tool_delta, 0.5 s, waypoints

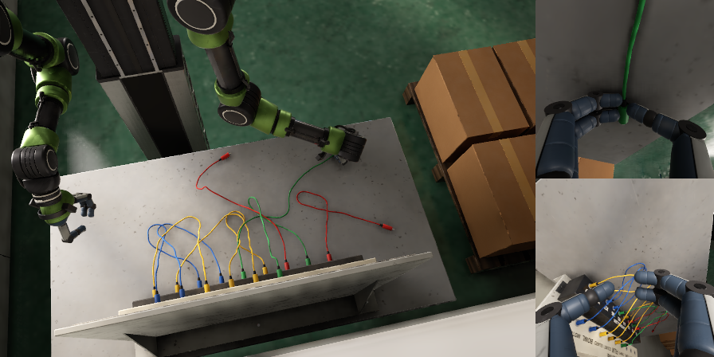R -486 1089 317, 25 97 -5, 15 1 99, 24, tips 0 -21 129, 12 20 131, -12 20 130. L 241 1302 628, 18 97 13, -59 0 81, 6, tips 0 11 128, 12 -11 129, -12 -13 131. Base. Camera 2153, 0 93 38, 100 0 0

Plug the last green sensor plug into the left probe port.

R500500500500500500501t500499500i500500500m500500500 L497500484500500500494t500484488i500513493m500515491 B500500500
